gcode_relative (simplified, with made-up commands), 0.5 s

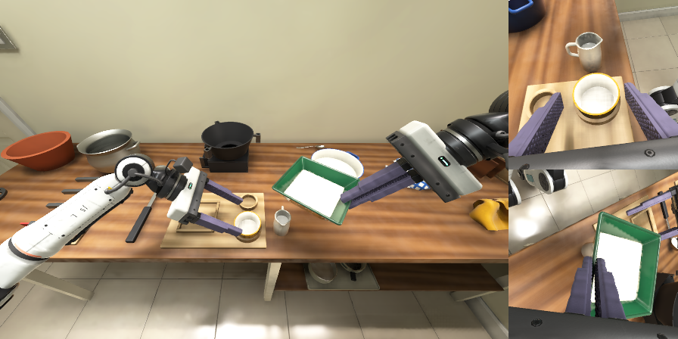R 377 -201 202, 4 62 -78, 52 66 55, 6. L 416 47 85, 2 -75 -66, -100 -4 2, 88. Base. Head 0 42. Camera 154 0 489, 74 0 -67, 0 -100 0

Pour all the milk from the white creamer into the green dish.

T1 G91 G1 X32.0 Y-106.4 Z-0.6 A0.2 B0.1 C-11.8 S0.4
T2 G91 G1 X18.6 Y-34.6 Z19.1 A11.5 B4.5 C12.4 S79.9
